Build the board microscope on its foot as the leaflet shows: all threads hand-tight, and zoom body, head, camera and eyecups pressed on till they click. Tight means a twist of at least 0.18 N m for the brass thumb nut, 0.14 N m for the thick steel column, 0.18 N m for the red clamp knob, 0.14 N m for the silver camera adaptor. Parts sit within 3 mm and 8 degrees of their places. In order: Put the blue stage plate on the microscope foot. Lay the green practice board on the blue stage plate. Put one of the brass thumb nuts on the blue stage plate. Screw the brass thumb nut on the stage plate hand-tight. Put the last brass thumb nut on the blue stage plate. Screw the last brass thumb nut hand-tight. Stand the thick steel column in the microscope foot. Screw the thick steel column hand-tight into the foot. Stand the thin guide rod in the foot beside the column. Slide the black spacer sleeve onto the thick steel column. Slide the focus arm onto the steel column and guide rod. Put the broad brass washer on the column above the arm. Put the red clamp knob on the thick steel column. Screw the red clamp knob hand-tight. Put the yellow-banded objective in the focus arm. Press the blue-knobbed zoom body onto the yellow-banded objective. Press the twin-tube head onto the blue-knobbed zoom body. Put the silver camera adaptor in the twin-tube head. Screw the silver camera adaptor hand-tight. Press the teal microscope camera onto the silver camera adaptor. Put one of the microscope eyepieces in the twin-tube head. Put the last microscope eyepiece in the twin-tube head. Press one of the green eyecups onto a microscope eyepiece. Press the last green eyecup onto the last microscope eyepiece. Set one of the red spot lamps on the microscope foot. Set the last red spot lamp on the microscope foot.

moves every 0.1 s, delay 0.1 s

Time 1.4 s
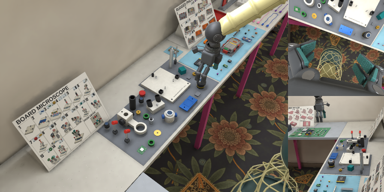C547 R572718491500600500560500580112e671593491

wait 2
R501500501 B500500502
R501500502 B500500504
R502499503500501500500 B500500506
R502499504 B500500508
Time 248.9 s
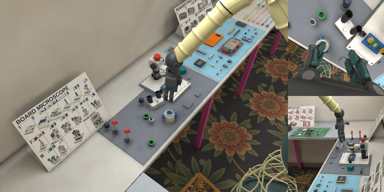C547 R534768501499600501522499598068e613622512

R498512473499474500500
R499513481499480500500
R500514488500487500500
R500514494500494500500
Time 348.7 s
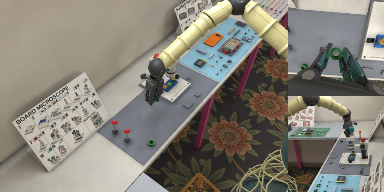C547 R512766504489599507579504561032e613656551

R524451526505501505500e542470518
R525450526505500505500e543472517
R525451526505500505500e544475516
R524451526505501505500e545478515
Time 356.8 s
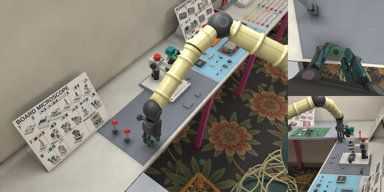C547 R507792449500600500578500563045e583673518

R501509500
R501505499
R500502499
hold
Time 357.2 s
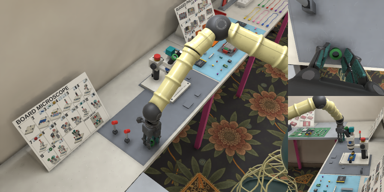C547 R507795449500600500578500563045e582674518

R500500500500500500481
hold
hold
hold
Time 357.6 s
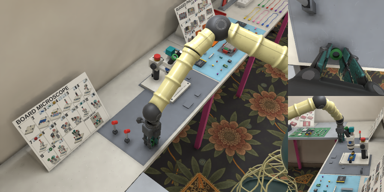C547 R507795449500600500578500563031e582674518

hold
R500500500500500500492
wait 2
R500497500
R500492500
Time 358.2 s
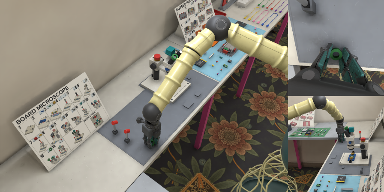C547 R507795449500600500578500563031e582674518

R502480504501499501500
R506470511e512480511
R512463524503498501500e520475521
R517463536504496502500e526471527
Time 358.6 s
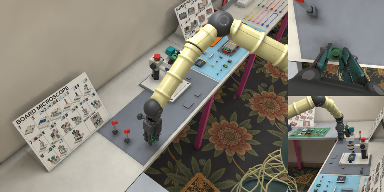C547 R509786452498600501577500564031e588666523

R518462542505495503500e531468529
R519462543505495502500e533470529
R520462542505495502500e534472528
R520463543505496502500e536474528
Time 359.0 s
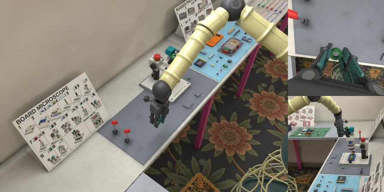C547 R517769470494599508572499569031e602652536

R519463543505496502500e538476527
R519463543505495502500e539479527
R519462543505495503500e541480526
R519462543505495503500e543482526
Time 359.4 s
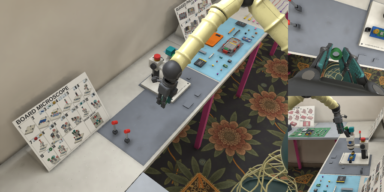C547 R525753489488598514567498574031e620643548

R519462543505496503500e544486526
R519463543505496503500e545489525
R519463542505496503500e546491524
R519462543505495503500e546494524
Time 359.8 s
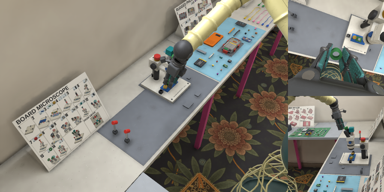C547 R534737508482596519562496578031e640638560

R520464545505495503500e547498524
R521468546505495503500e548503525
R522476549505495504500e550510527
R522482551505495504500e550516528
